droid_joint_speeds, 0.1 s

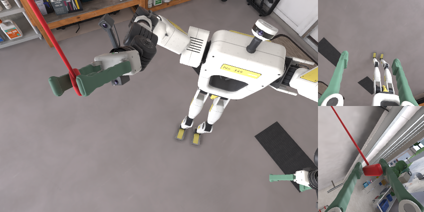R joints -24 138 62 68 -9 -30 137, 705 -482 1973, 84 -18 52, 6 -91 -42, 48. L joints 142 13 -136 62 -83 52 124, 597 292 1381, 0 0 -100, 0 -100 0, 124. Torso joints 584. Camera 833 -311 2251, -44 -6 -90, -28 96 7

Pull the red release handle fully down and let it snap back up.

[0.00, 0.00, 0.00, 0.00, 0.00, 0.00, 0.00, 0.29, 0.00, 0.00, 0.00, 0.00, 0.00, 0.00, 0.00, 0.00, 0.000]
